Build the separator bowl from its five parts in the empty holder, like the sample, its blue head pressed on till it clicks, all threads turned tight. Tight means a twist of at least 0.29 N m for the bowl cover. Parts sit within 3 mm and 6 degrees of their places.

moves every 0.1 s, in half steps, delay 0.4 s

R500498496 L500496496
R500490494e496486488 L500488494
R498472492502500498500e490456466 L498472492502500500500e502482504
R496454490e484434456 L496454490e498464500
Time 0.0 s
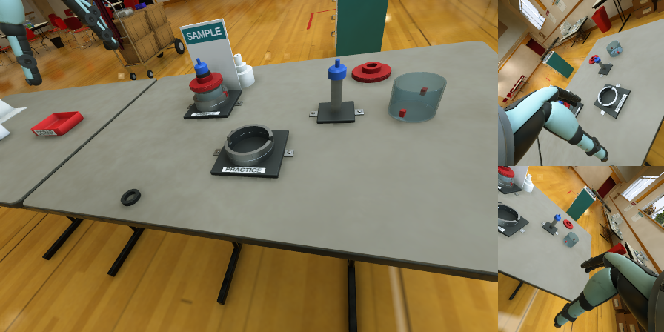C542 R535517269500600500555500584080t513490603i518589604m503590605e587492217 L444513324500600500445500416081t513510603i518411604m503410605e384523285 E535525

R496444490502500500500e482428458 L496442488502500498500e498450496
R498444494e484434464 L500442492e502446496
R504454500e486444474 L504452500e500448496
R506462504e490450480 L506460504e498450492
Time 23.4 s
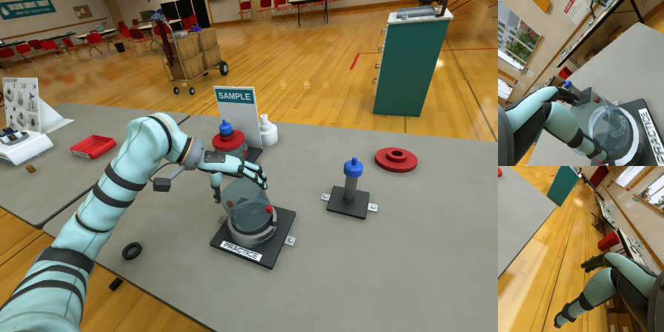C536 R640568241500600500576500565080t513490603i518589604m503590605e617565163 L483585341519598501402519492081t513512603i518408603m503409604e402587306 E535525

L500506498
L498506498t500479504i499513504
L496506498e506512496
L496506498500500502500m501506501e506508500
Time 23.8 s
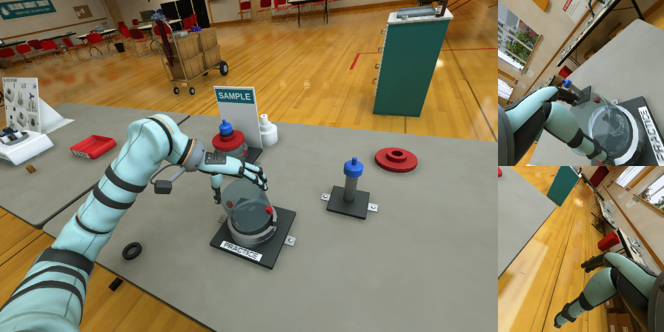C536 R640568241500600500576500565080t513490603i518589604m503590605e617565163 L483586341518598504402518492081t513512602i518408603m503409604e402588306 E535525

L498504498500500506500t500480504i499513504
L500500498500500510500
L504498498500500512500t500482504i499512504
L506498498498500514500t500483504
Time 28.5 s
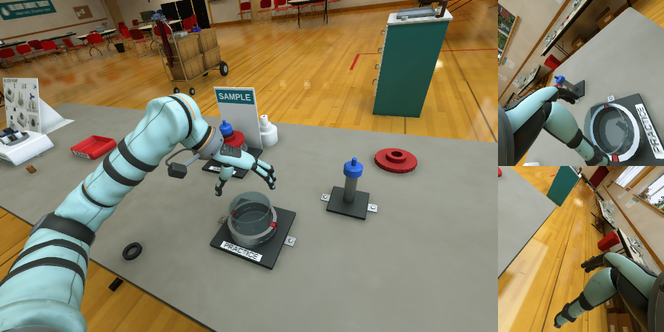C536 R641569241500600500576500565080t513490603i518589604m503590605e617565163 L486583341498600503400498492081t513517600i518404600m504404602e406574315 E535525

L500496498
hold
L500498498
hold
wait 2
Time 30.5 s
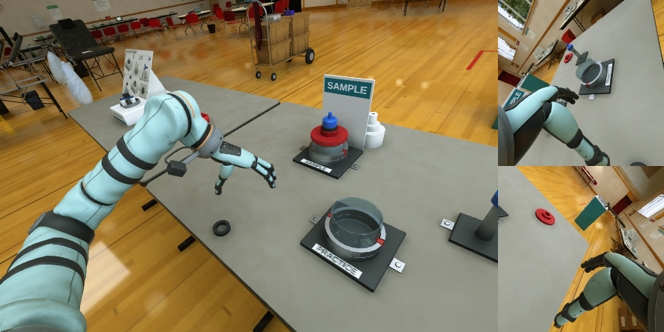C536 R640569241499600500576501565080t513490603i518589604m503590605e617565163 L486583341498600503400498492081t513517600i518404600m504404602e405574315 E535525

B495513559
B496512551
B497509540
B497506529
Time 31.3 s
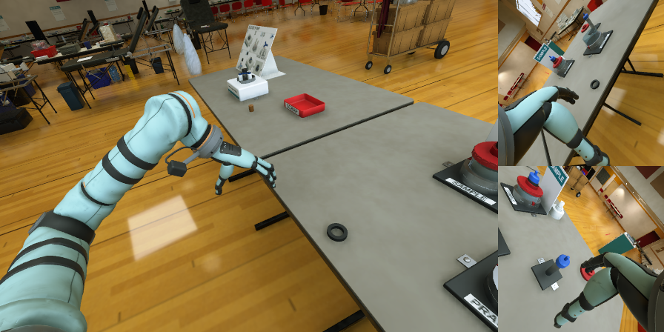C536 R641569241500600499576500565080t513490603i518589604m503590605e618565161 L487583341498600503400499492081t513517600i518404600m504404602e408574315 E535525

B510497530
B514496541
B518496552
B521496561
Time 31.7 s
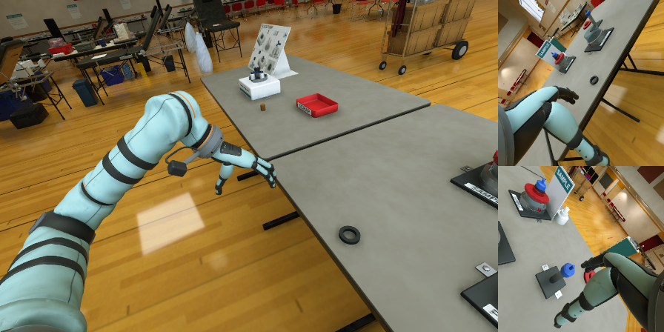C536 R641569241500600500576500565080t513490603i518589604m503590605e617565163 L487583341498600503400498492081t513517600i518404600m504404602e407574316 E535525

B522495568
B524494572
B525494576
B525495577
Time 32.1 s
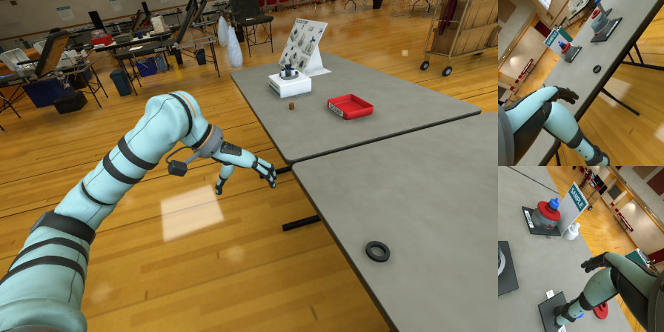C536 R641569241500600500576500565080t513490603i518589604m503590605e615565160 L487583342498600503400498492081t513517600i518404600m504404602e408574317 E535525

B525495576
B524494572
B523495568
B521496561
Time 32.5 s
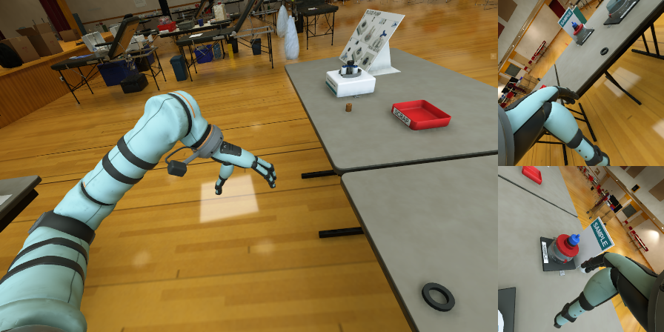C536 R640569241500600500576501565080t513490603i518589604m503590605e614565159 L486583341498600503400498492081t513517600i518404600m504404602e408574317 E535525

B517496553
B514496543
B510497532
B506498520
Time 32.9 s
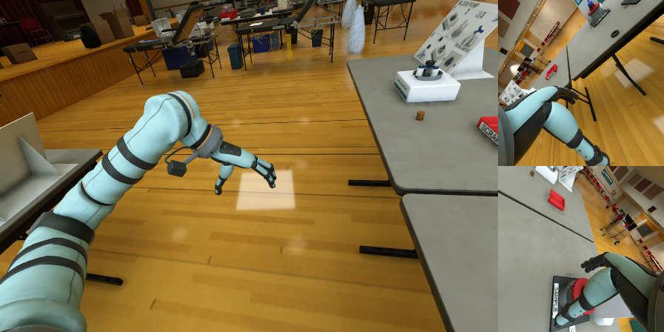C536 R640569241500600500576501565080t513490603i518589604m503590605e615565159 L486583341498600503400498492081t513517600i518404600m504404602e407574316 E535525

hold
hold
hold
hold
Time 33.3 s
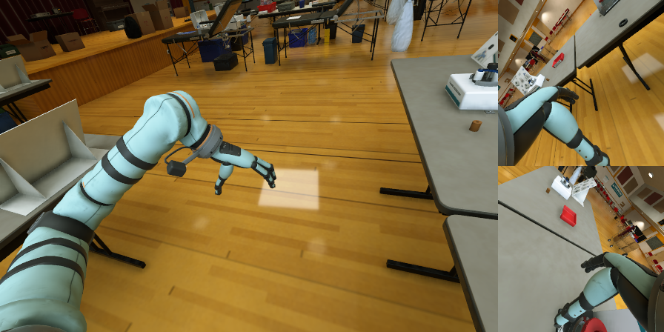C536 R640569241500600499576501565080t513490603i518589604m503590605e616565161 L486583341498600503400498492081t513517600i518404600m504404602e406574315 E535525

hold
E498500
E484502
E456505
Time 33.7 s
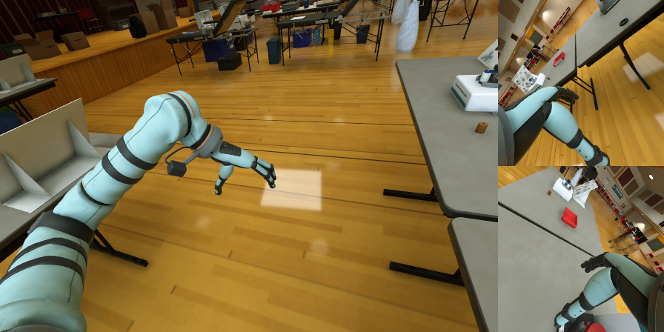C536 R641569241500600500576500565080t513490603i518589604m503590605e617565163 L487583341498600503400498492081t513517600i518404600m504404602e406574315 E535525

E422509
E391513
E370515
E362516
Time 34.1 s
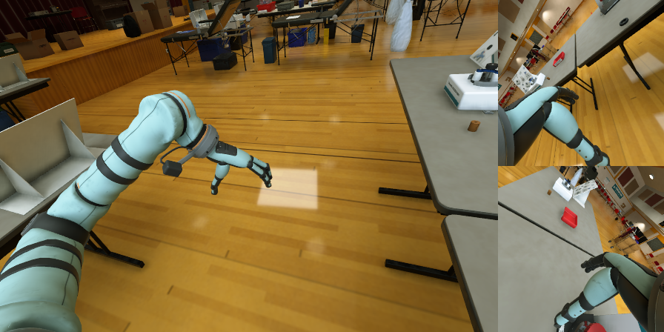C537 R640569246500600500573500568080t513490603i518589604m503590605e619565167 L483583341498600503401498489081t513517600i518404600m504404602e403574312 E533525

E367516
E385514
E414510
E450506
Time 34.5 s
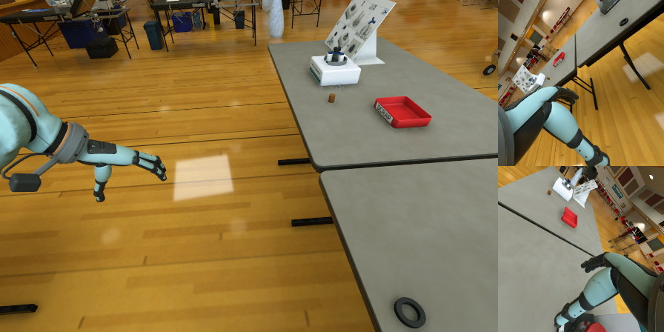C543 R617567306500600500536500593080t513490603i518589604m503590605e633563226 L434581322497600502416498446081t513517600i518404600m504404602e375572260 E506528

hold
hold
hold
hold
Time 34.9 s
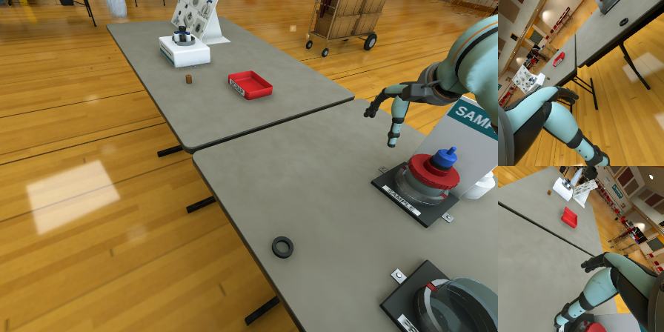C545 R569566350500600500490500600080t513490603i518589604m503590605e619562286 L399580282496600500449498414081t513517600i518404600m504404602e373571201 E479532

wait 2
R510480497t500503501i500497501m500497500
R524464498500498500500t500509501i500491501m500491500
R554460500500496500500t500512501i500489501m500488500
R583464501500494500500t500512500i500488500m500488500e505512489
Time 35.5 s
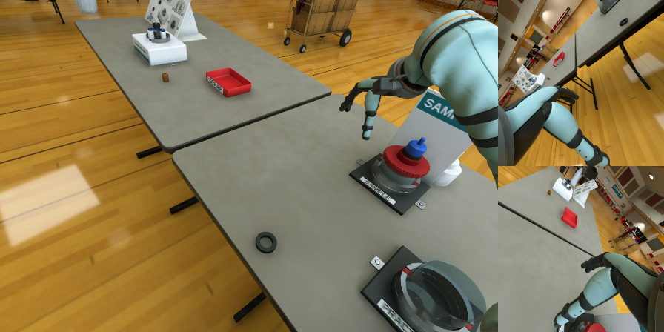C545 R563566354500600500486500599080t513490603i518589604m503590605e616562292 L396580278496600500453498412081t513517600i518404600m504404602e375571195 E476532

R597466507500494500500t500511500i500489500m500488500e504516492
R599468509500494498500t500511500i500489500m500488500e502508496
R599466509502494498500t500512500i500489500m500488500
R599466507502494498500t500512499i500494499m500497499
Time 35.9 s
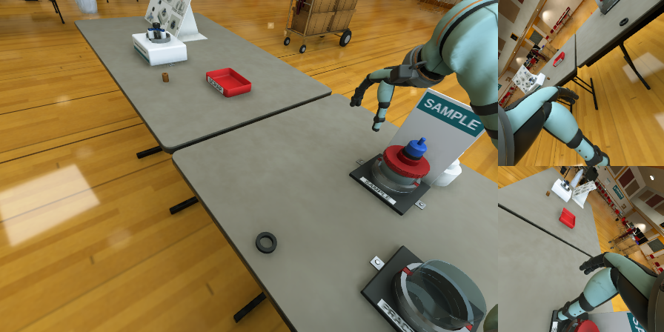C545 R569560354500600499484501599071t513498605i518580606m503582605e618559291 L396580277496600500453498412081t513517600i518404600m504404602e375571195 E476532

R599466507500494498500t500500499i500498500m500499500e496484508
R601466506500494498500t500501500i500498500m500498500e493478514
R599470507500494498500t501513497i500490498m500494499
R599476507502494496500t500501500i500499500m500498500
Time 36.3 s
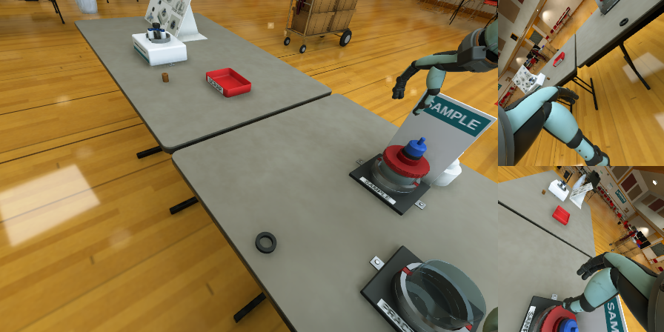C545 R590553358499600500479500598043t513511605i518567606m504567605e618561289 L396580278496600500453498412081t513517600i518404600m504404602e375571195 E476532

R599484507502494496500t500507499i500495499m500497499
R595496507500496498500t499494502i500504501m500501501
R588510505500496498500t500496501
R582524505502496496500
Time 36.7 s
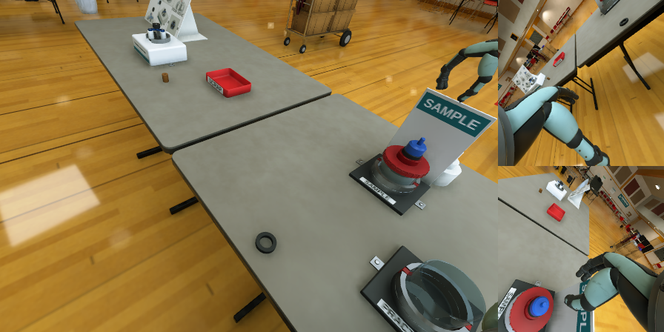C545 R612547361499600499474500597032t513518604i518561605m504563605e618556291 L396580278496600500453498412081t513517600i518404600m504404602e375571195 E476532

R570538504502496496500
R558550503502496496500i500501500
R546560501
R534564502
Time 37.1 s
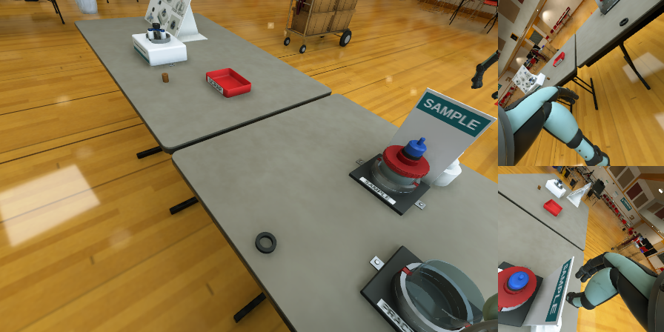C545 R632547364498600499469500595031t513518604i518561605m504562605e615548294 L396580278496600500453498412081t513517600i518404600m504404602e375571195 E476532

R524566501500500496500
R516566499500498498500
R510566497
R504560498
